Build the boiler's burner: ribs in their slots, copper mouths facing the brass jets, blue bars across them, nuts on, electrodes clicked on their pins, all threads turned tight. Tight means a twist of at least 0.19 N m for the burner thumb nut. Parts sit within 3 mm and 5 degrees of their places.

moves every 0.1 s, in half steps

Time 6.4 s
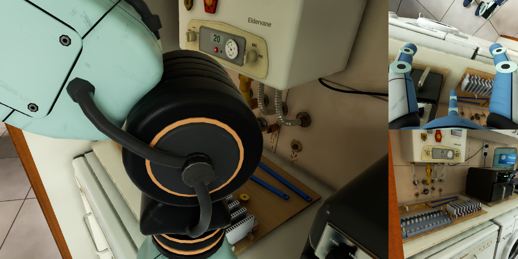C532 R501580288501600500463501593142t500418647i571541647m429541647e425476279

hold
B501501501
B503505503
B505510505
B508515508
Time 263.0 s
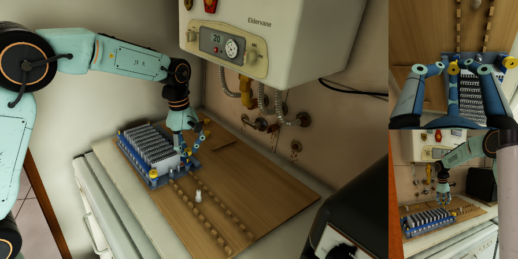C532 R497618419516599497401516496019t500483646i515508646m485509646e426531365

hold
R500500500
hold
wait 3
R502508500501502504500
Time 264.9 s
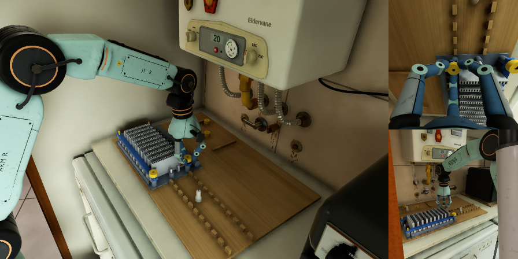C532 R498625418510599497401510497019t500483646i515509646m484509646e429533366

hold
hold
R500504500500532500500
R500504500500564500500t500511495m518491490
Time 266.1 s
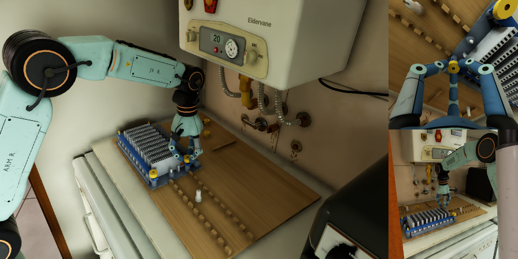C532 R498622418501600496434503575023t500481646i517509647m484511646e433536369

R503472497518468510500t500508497i489494495m509494496
R500488500509438504500t500511495i484491492m514491493
R500498502504426501500t500512494i484491491m515491491
R500500500502424499500t500499503i503502504m498501504
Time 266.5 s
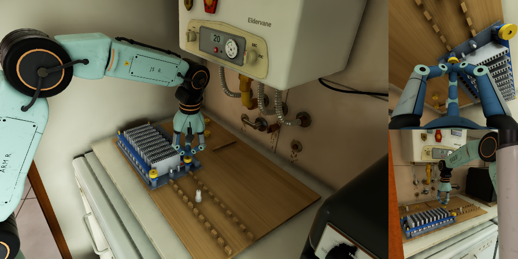C532 R498620418497600502408496539000t500491642i506502641m493503641e432535367

R500502500502424499500i504503505m496503505
R500500500502424499500t500498503m498502504
R500500500502424499500i500501500m501500500
R500502500502430499500t500507497i492496496m509495495
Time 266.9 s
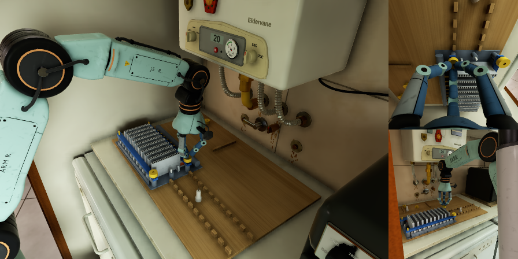C532 R498620418497600502401497483006t500488646i509505645m491505646e433535367

R500512500502456499500t500502499i498499499m502498499
R500520500500492500500t500505497i493496496m507496496
R500516500498544501500t500504498
R498510500496588501500t500508496i489494493m511494493
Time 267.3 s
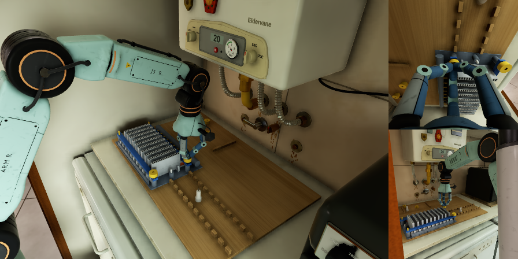C532 R498622418498600502400498493000t500492644i506503644m494503644e433535367

R498510500495608503500t500509495i487493491m513493491
R496510499497612503500t500509496i487493492
R496508499497610503500
R496508499497612503500
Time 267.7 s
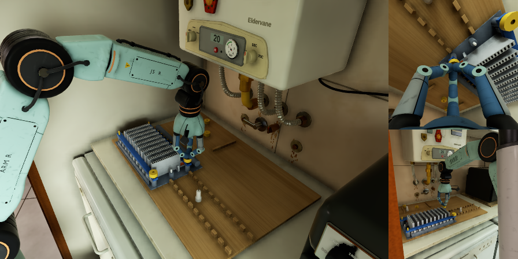C532 R498622418498600502426497567000t500493644i506503644m494503644e433535367

R498508501495610503500
R496508501495614505500
R496508499497612503500
R496508499497612503500
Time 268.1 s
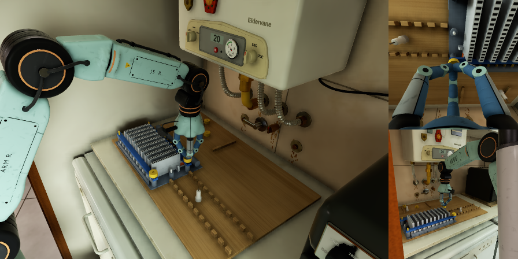C532 R498622418498600502500498600000t500493643i506503644m494503644e433535367

R498508500497610503500
R498508501497612503500
R498508501497614503500
R498508501497610503500
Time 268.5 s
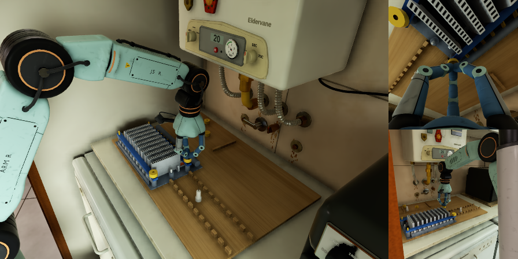C532 R498622418498600502566500575000t500493643i506503644m494503644e433535367

R498508501497610503500
R498508501497612503500t500495503i504502503m496502503
R498508500497612503500t500500501i497499499m502499499
R498508500495612503500t500505498i491495495m509495495
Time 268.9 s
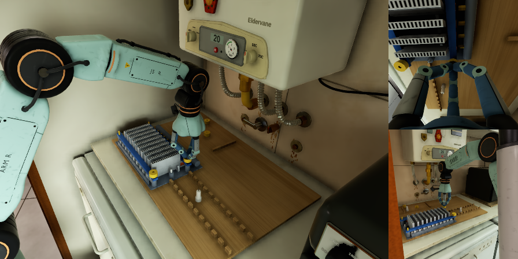C532 R498622418498600502600502494000t500492645i507503644m494504644e433535367

R500510500495612503500t500510495i486492491m514492491
R500510500497612503500
R500508500497612503500
R500508500495612503500
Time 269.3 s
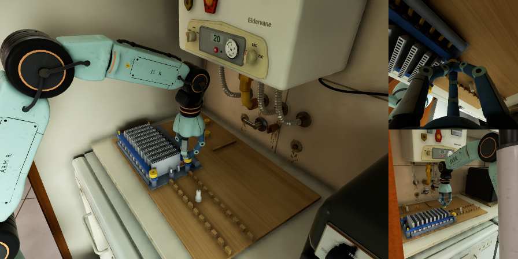C532 R498622418497600502563504423000t500493644i506503644m495503644e433535367

R498508500495612503500t500496502i503502502m497502502
R498508500496612501500t500501499i496499498m503498498
R500508500496612501500t500504498i493497496m506496496
R500510500495610503500
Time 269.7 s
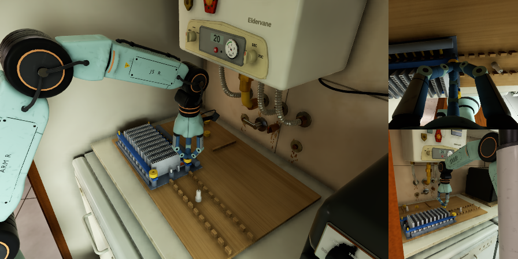C532 R498622418498600502487502401000t500492644i506503644m494503644e433535367

R500508500495614503500t500505498i492496496m508496496
R500508500495606503500i491495495m509495495
R500508500498568501500t500506497i490495494
Rt500507497i489494494m510494494
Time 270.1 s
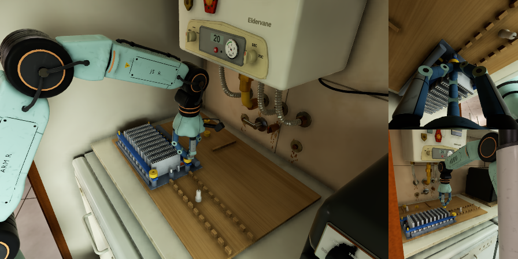C532 R498622418498600502433500425000t500493644i506503644m494504644e433535367

Rt500508496i488494493m511493493
Ri487493492m512493492
Rt500509495i486493491m513492491
R500498498
R500488498500494502500
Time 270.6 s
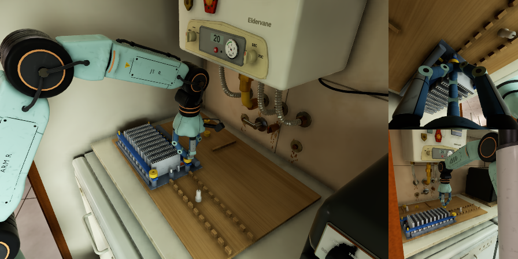C532 R498621418498600502434500425000t500493644i506503644m494503644e433535367

R500486500502456500500
R500494500502416499500i487493491
R500500500502396499500
R500500500502390499500
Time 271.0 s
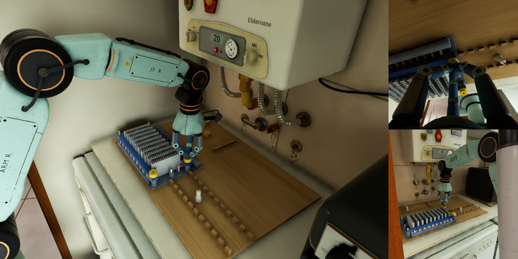C532 R498620418497600501479501402000t500493644i506503644m494503644e433535367

R500500500505390497500
R500500500505390497500
R500500500504390499500t500507497i490495494m510494494
R500500500502390499500t500499500i499499499m501499499
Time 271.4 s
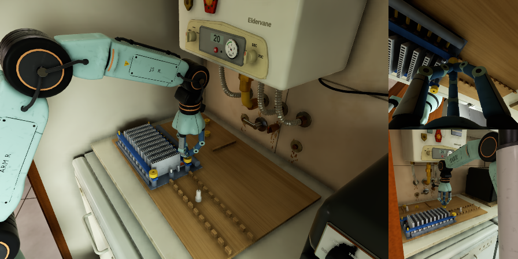C532 R498620418497600502566503425000t500492645i506503644m494503644e432535367

R500500500502392499500t500498501i501500500m499500500
R500500500504390499500t500497502i504502502m496502502
R500500500504388499500i503502502
R500500500504388499500
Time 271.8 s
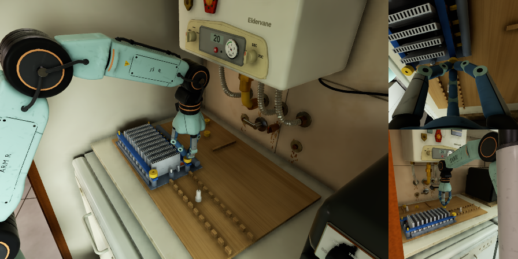C532 R498620418497600502599503487005t500489646i509504646m491505646e432535367

R500500500504392499500i500501501
R500500500503392497500m501500500
R500500500503390497500m501500500
R500500500504392499500
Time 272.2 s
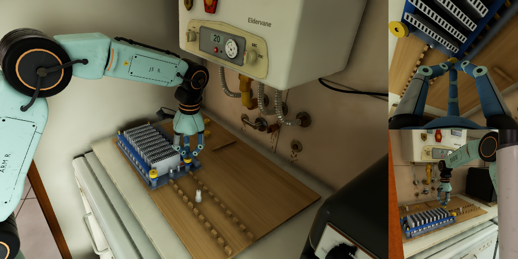C532 R498620418498600502570500571006t500489647i509505647m491505646e432534367

R500502500504392499500
R500502500502390499500
R500500500502390499500
R500500500504390499500
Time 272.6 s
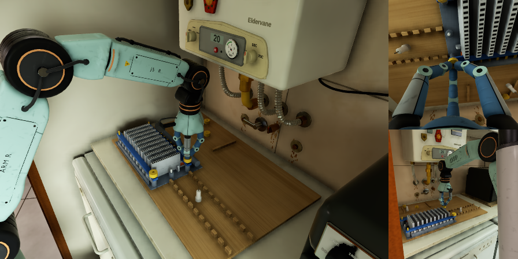C532 R498620418497600502496498600006t500489647i509505647m491505646e433535367

R500500500505392497500
R500500500503390497500
R500500500502388499500
R500500502504392499500
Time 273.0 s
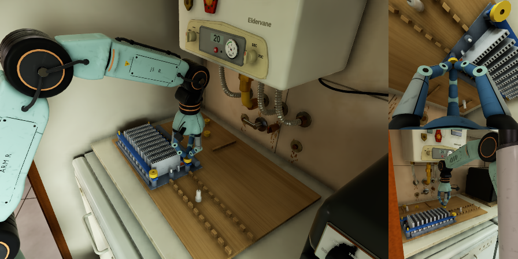C532 R498620418497600502424497565006t500489647i509505647m491505646e433535367

R500500500505392497500
R500500500503392497500
R500500500502390499500
R500502500502396499500
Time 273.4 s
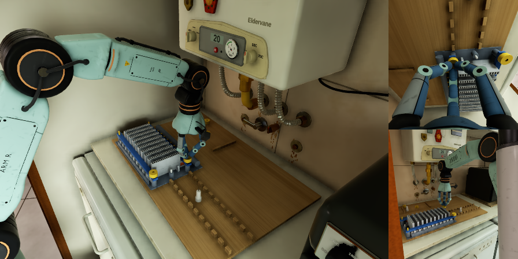C532 R498620418497600501401497489006t500489647i509505647m491505646e433535367

R500512500502436499500
R500520500502484500500
R500516500500542502500
R500514500497588503500
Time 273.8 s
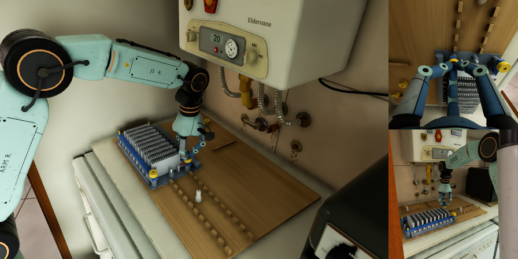C532 R498621418498600502400498493005t500490646i509505646m491505646e433535367

R500514500495608503500
R498514500495610503500
R498514500495612503500
R498514500497614503500t500499501m499500500
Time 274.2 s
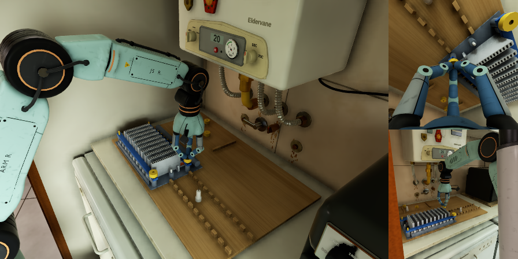C532 R498621418498600502426498568005t500490646i510505646m491505646e433535367

R498514500497612503500
R500514500497612503500i499501501m499500501
R500514502497610503500t500498502
R500514502497610503500
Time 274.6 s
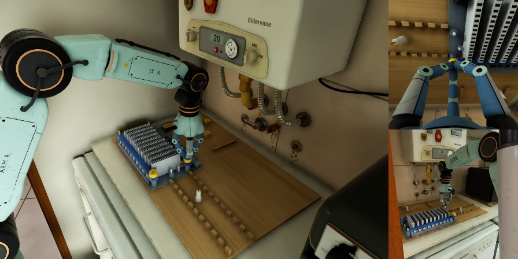C532 R498621418498600502499498600004t500490646i510504647m492505646e433535367

R500514502497612505500
R500514502497612503500i498502500
R500514502495612503500t500498501
R500514502497592503500m498501501
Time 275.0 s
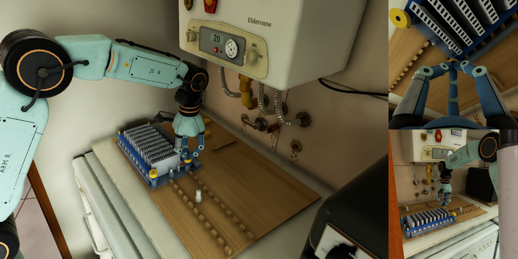C532 R497621418498600502565500576004t500490647i509504647m491505646e433535367

R501514502500548502500t500498501
Rt500498501i499503500
hold
R501502502500500500500
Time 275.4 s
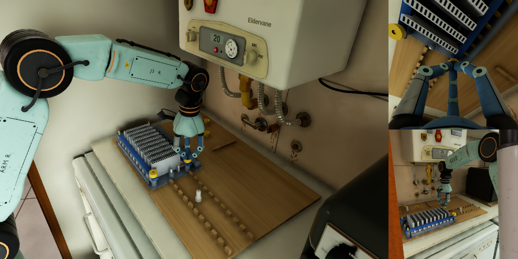C532 R498621418498600502579501561004t500490647i508506646m491504646e433535367

Rm498502501
R500502500i501499500
hold
Rt500499500
hold
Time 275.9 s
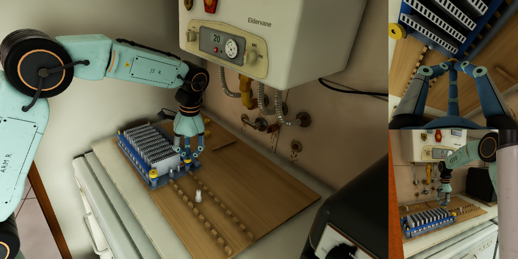C532 R498621418498600502579501561006t500489647i508506647m491505647e433535367

R500508500500508500500
R500514500500520502500
R498516500497550503500t500500501m499501501
R498516500497586503500t500500501
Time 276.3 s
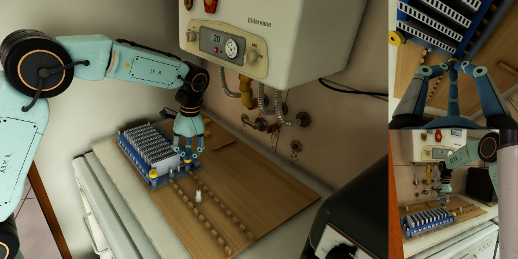C532 R498621418497600502589502546006t500489647i509506646m491506646e433535367

R500516502497604503500
R500516502495610503500t500499500i501499500
R500516502495612503500m499500501
R500516502495612503500
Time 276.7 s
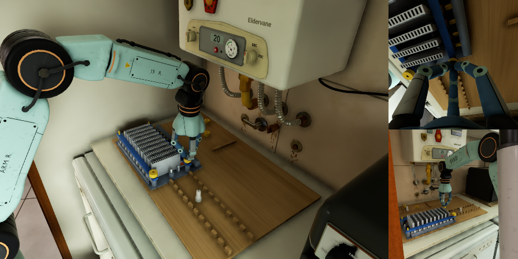C532 R498622418497600502598503479005t500489647i509506646m491506646e433535367

R500516502495610503500m498500502
R500516502495610503500i500500501
R500516502497610503500
R500516502497612503500t500500501m497499502
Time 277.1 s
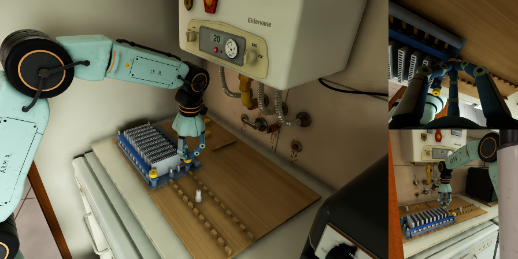C532 R498622418497600502551503414005t500489646i509505646m492506646e433535367

R500516502495612503500i501500502
R500516502495614503500
R500516502495612503500
R500516502495612503500
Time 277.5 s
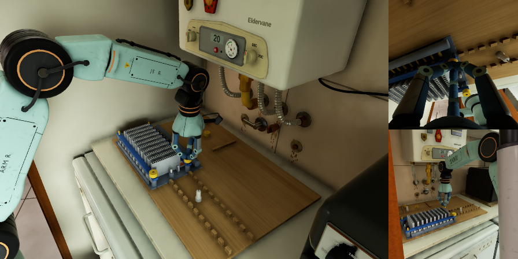C532 R498621418497600502462501407004t500490647i508505646m491506647e433535367

R500516502497578503500i502500501
R500516500500534502500
hold
hold
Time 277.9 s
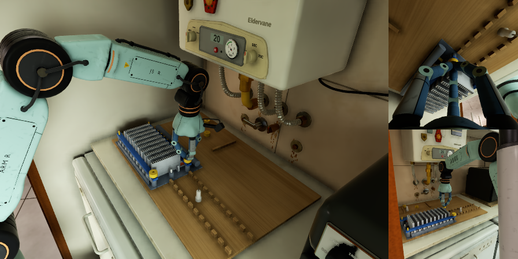C532 R497621418498600503433500426004t500490647i508505646m491506647e433535367

R502506500i502500501m497498501
R500496500498494501500i503500501
R500494500500456500500t500498500
R500496500504414499500t500499499i501500500m500500499
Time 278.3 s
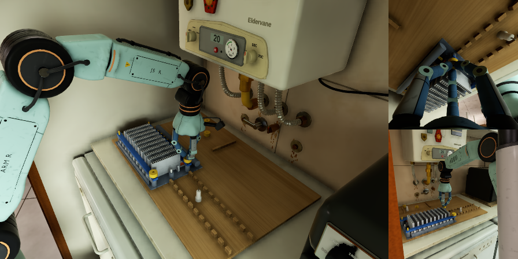C532 R498621418497600501437499422006t500489647i510505647m489504648e433535367

R500498500504394499500i499500500m502501499
R500500500505392497500t500501500i498500499
R501500502505390497500
R500500500504390499500
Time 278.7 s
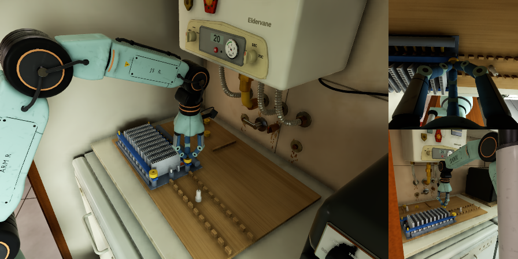C532 R498621418497600502520503402005t500489647i509505647m491505647e433535367

R500500500502390499500
R500500500505390497500
R500500500505390497500
R500500500504390499500
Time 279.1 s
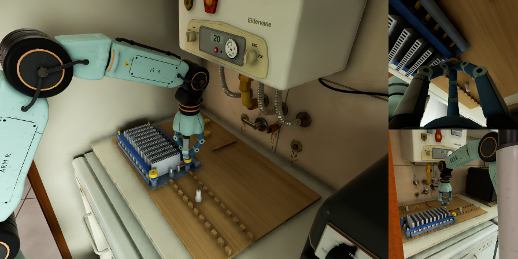C532 R498621418497600502585503448005t500490647i509505646m491505647e432535367

R500500500502390499500
R500502500504390499500
R500500500504390499500
R500500500505390497500
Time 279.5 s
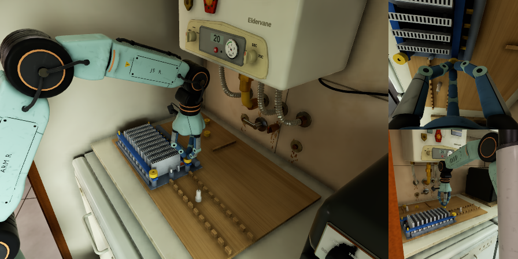C532 R497621418497600502596503528005t500490647i509505646m491505647e433535367

R500500500505392497500
R500500500502390499500
R500500500502390499500
R500500500504390499500
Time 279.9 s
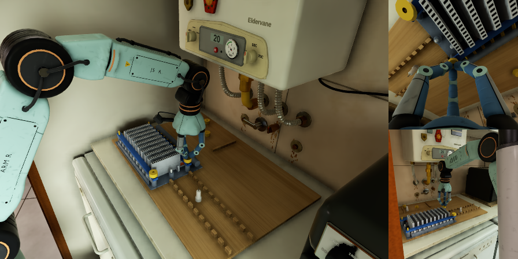C532 R498621418497600501554500584005t500490647i509505646m491505647e433535367

R500500500505392497500
R502500500505392497500
R500500500504392499500
R500502500502392499500
